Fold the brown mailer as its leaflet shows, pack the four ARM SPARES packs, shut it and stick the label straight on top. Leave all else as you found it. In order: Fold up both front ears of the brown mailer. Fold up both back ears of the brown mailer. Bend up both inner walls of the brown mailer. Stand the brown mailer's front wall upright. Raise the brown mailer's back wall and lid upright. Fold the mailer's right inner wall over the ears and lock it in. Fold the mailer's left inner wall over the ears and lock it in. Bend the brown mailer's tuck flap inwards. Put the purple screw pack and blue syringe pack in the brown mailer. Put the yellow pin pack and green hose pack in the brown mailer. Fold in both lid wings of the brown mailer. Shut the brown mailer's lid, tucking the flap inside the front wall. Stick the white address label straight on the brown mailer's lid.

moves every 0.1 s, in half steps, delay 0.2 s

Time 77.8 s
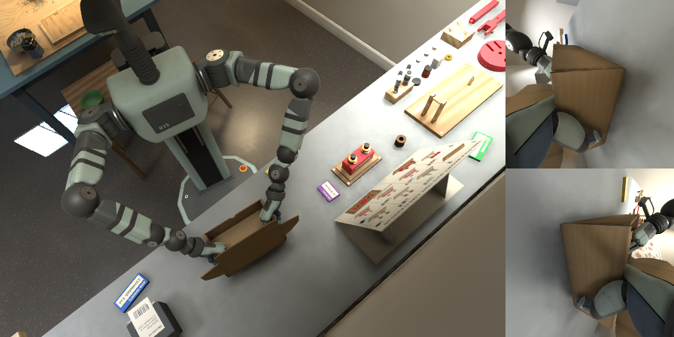C562 R430786312524576440585513551006t512528604i518548603m503546605r490545601e355690338 L476785343534578447583503556006t509475603i517457601m503456601r489455600e507698425

Rt500500499m500501500 L505478506t501500500i500499500m500499500r500499500
Rt500499500i500502501m500502500r500502500 L505456506500500502500t500502500i500498500m500497500r500497500
Ri500501500 L497424510510492515500t501506500i500491501m500491501r500494500
Ri500499500 L489398515519482528500t502509500i500483502m500485502r499483501
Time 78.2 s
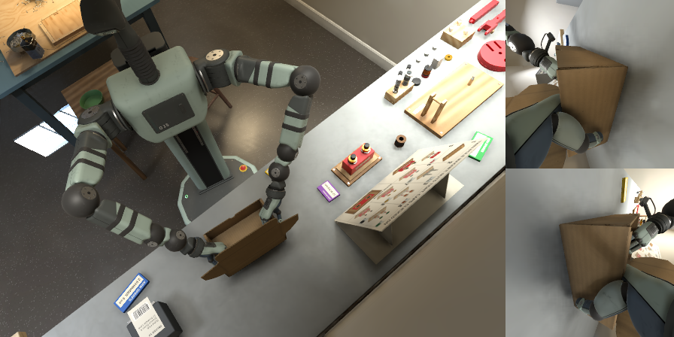C562 R430786313524577441585513551009t512526603i518549603m503547605r490547601e355690338 L476782344533578447583503556009t509476604i517454602m503453602r489453600e507697426

R496508502t501500500i500498500 L481390514515468533500t503507501i500483503m500485503r501486501e500440540
Ri500497500 L477394506505454530500i500491502m500492502r501490501
Rt501501500 L474392501494440525500r501497501
L469382493486430520500
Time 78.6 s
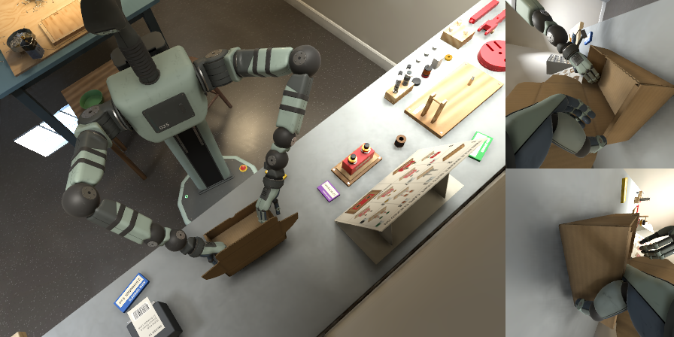C562 R430786313524577441585513552011t513525604i518549603m503549605r490548601e355690338 L474763347526588460571511570034t511484604i517437605m503438604r489438601e507685434

L467384491484430516500e452420467
L467392491483436514500e431410451
L471400489484440516500e412404449
Rt500501499 L476404482483444526500e414418461
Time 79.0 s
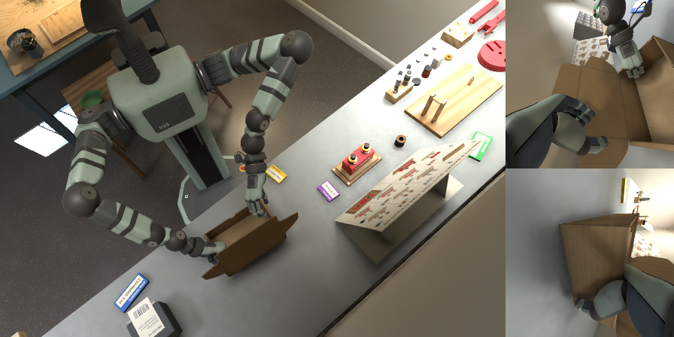C562 R430786313525577441585513552010t513525604i518548603m503549605r490548601e355690338 L469740346532588465529526592035t512485605i517437605m503437605r490436602e502671434

Ri500498499 L483412472480452540500
L496432456478474561500
L506452445473496573500
L516464442468504580500
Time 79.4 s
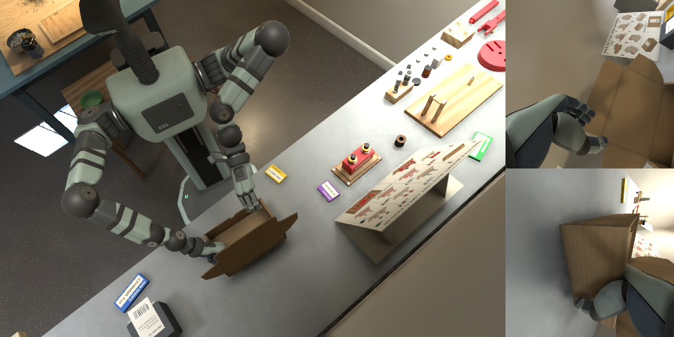C562 R430786313525577441585513552009t513526603i518548603m503549605r490548601e355690338 L464721341524590464487539591035t512485605i517437605m503437605r490436602e487656427

L516470444466506580500
Rt499501500 L513476446466506580500
L509490455469506571500
L506516463479504548500
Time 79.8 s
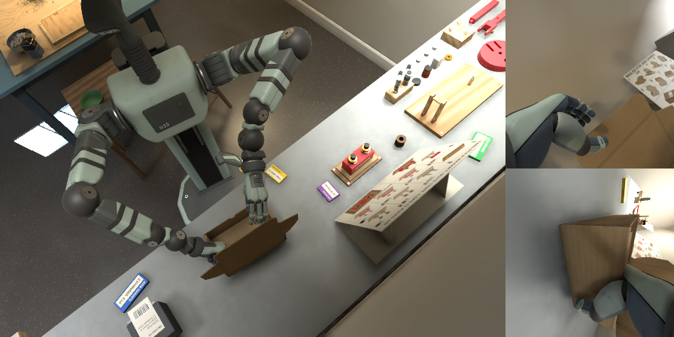C562 R430786313524577441585513552009t513525603i518547603m503549605r490548601e355690338 L465713329474580445465545582035t512485605i517437605m503437605r490436602e501669434

L501542474487502525500e514560478
Rt500502500 L497560486e508550477
L498560496e507540485
Rt500503500 L498536500
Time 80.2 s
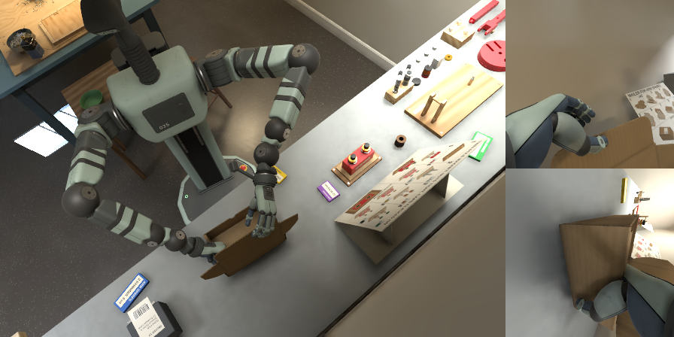C562 R430786313525577441585513552009t512525603i518547603m503549605r490548601e354690338 L465717321451560437453543577035t512485605i517437605m503437605r490436602e507683433

L498512502
Ri499500500
Rt501503500
Rt500499501i500507503m500499501r500500501 L498502502t501496500i500502500m500502500r500503500
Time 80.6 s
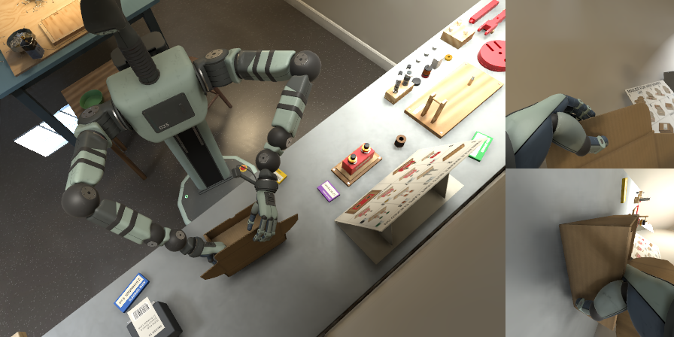C562 R430786313524577441585513552009t512526603i518547603m503549605r490548601e354690338 L465724321451560436453543577035t512485605i517437605m503437605r490436602e508688432

R499508506498498498500t500497501i501507503m500496501r500497501 L495506507502500502500t501494500i500504500m500504500r500505500
R499510510498498496500i501506502 L493508511r500505500
Rm500494499r500495500 L493504509498500498500t500495500i500504500m500504500r500505500
Rt501506499i500497499m500499499r500498500 L494500505494500497500t500496500i500504500m500504500r500505500
Rt501511497i500494498m500499498 L498500502493500495500t500496500i501504500m500504500r500505500
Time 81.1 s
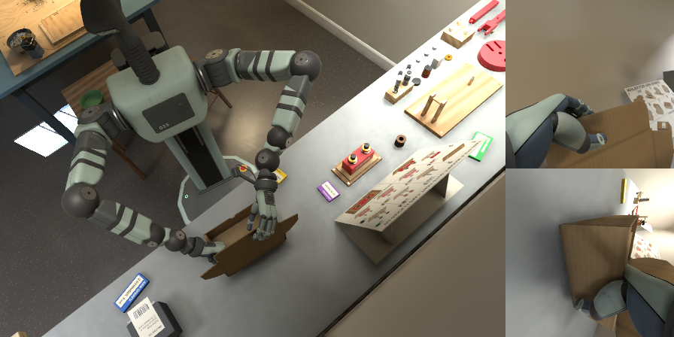C562 R430786313525577441585512552013t512524604i518554605m503546606r489546602e354690338 L465725322451560437453542577027t513480605i517440605m503440605r490440602e508689432

Rt502516496i499491498m501498498 L498500502493500495500t500496500i501504500m500504500r500505500
Rt501513496m501497498 L496500504491500495500t500496500i500504500m500504500r500505500
Rr500498499 L495500507489500495500t500496500i500504500m500504500r500505500
R499510506498498498500t501511497m500495498r501497498 L493500511485500491500t500495500i500504500m500504500r500505500
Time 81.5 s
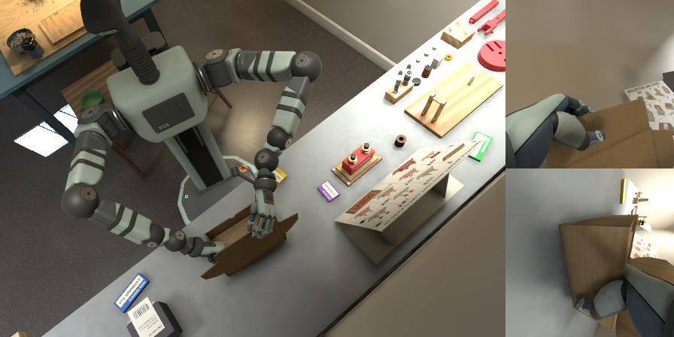C562 R430786313525577441585512552007t513527604i518548604m503545605r489544602e354690338 L464725323453559434454547575018t513475605i518445605m503445605r490446602e508690432

L489502515478500486500t500495500i500505500m500504500r500505500
Rm500496498 L486508522472500483500t499495500i500505500m500504500r500505500
Rr500499499 L481512528464500480500t499495500i500505500m500504501r500505500
L477520532455500474500t499500500i500500499m500504501
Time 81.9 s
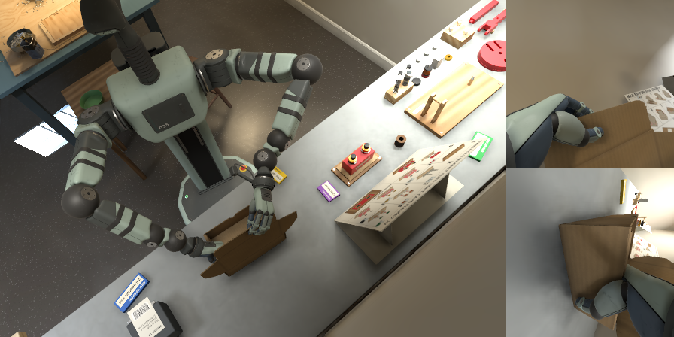C562 R430786313526577441584512552005t513527604i517546604m504545605r490544602e354690338 L463725324456554428458558570008t513470605i518449605m503450605r490453602e509693433

L475532535449500469500i500500499m500505500e486594465
Rr500499500 L479544532446500467500t499495498i499506498m500501499r500502500e480604466
L483550528449498469500t499489496i499510498m501501498r500501499e473610473
L486560520459498476500t500484494i499512497m501501498r500503499e470602479
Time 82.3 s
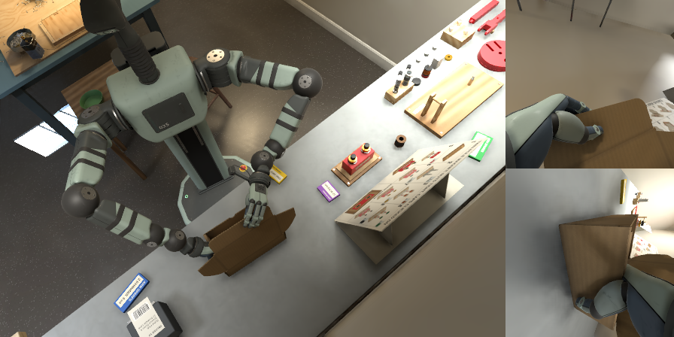C562 R430786313526577441584512552005t513527604i517546604m504545605r490544601e354690337 L459727330464537414470582548005t514469605i518448606m503455606r490457603e508707429

Rr500498499 L491562509470500483500t501486495i499512497e471588489
L494562503481502490500m500505498e474574497
L498560496489504493500t500493497e476562500
L501554490496504496500e480548500
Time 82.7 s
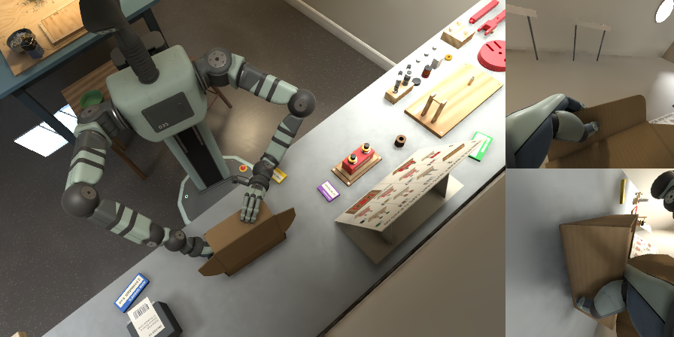C562 R430786313526577441585512552005t513528604i517546604m504545605r490544602e354690338 L457734335471515405487597519000t514459602i518448607m504450606r488453604e504725426

L501544488500502498500t503489495i500507497r502513495e484534500
Rm500497499 L499534492t503488495i500508496r502514495
R499510506i500498499
Rt500511497 Lr502515495
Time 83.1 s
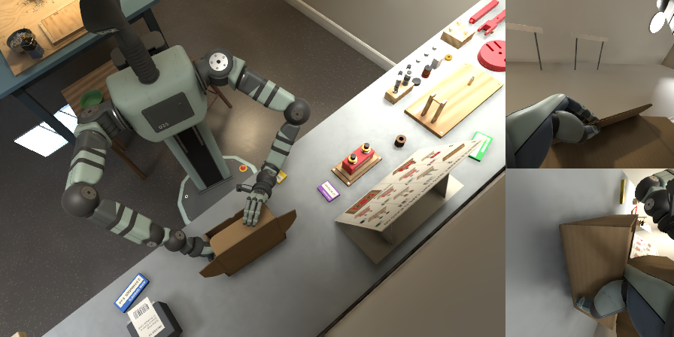C562 R430786313526577441584512552005t513528604i517546604m504545605r489544602e354690338 L458740334472508404492599510001t510464604i517453606m503447608r488443607e500735426

hold
Rt500507498i500499499m500498499r500499500 L496518496t503492497i500505498m500508497r501510498
R499506506t500502500i500499500m500499500r500499500 L494504501513504505500t501498500i500501500m500502500r500503500e509494513
Rt500499500i500501500m500501500r500501500 L494486501519504508500t500501500i500499500m500499500r499500500
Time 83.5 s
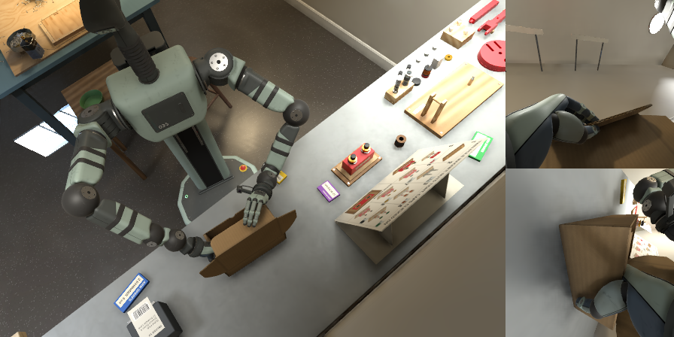C562 R430786313526577441584512552005t512528604i517546604m503545605r489544602e354690338 L458741334472507404492599509001t510463603i517453605m503446608r488442606e500736426

R499504506 L494472501523502512500r499500500
R497502506i500502500m500502500r500502500 L494462501528502515500t500501500r500499500
R497500506t500500499r500502500 L496456498530502519500t500502500i500500499m500499500r501498500
R499496506t500497500i500504501m500504500r500504500 L493452507532502519500t500504500i500497499m500496499r501496499
